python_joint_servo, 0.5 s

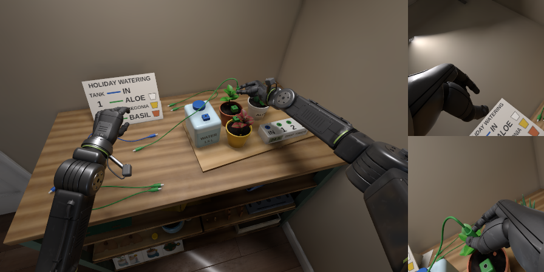R joints 64 34 -69 59 106 -15 37, 746 -150 197, 31 87 -37, 94 -33 0, 2, tips 13 29 104, 13 52 106, 5 37 55, -9 35 49, -18 35 44. L joints -1 19 -1 132 10 -34 3, 532 211 251, 85 -4 -53, -52 20 -83, 14, tips 13 -21 105, 13 -58 105, 6 -37 62, -8 -33 55, -18 -34 49. Torso joints 800. Base. Head -1 48. Camera 133 -2 609, 67 -1 -74, -2 -100 0
right.servo_j([1.124, 0.590, -1.202, 1.025, 1.855, -0.255, 0.643])
right.gripper.move(0.002)
right.move_thumb(0.013, 0.029, 0.104)
right.move_index(0.013, 0.052, 0.106)
right.move_middle(0.005, 0.037, 0.055)
right.move_ring(-0.009, 0.035, 0.049)
right.move_little(-0.018, 0.035, 0.044)
left.servo_j([-0.021, 0.329, -0.013, 2.306, 0.174, -0.598, 0.046])
left.gripper.move(0.014)
left.move_thumb(0.013, -0.021, 0.105)
left.move_index(0.013, -0.058, 0.105)
left.move_middle(0.006, -0.037, 0.062)
left.move_ring(-0.008, -0.033, 0.055)
left.move_little(-0.018, -0.034, 0.049)
torso.move(0.800)
base.move(0.000, 0.000, 0.000)
head.move(-0.018, 0.829)

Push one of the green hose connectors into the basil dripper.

right.servo_j([1.012, 0.583, -1.105, 1.066, 1.903, -0.215, 0.543])
right.gripper.move(0.000)
right.move_thumb(0.014, 0.040, 0.101)
right.move_index(0.015, 0.041, 0.103)
right.move_ring(-0.009, 0.036, 0.048)
right.move_little(-0.018, 0.034, 0.044)
left.move_index(0.013, -0.059, 0.106)
left.move_middle(0.006, -0.037, 0.061)
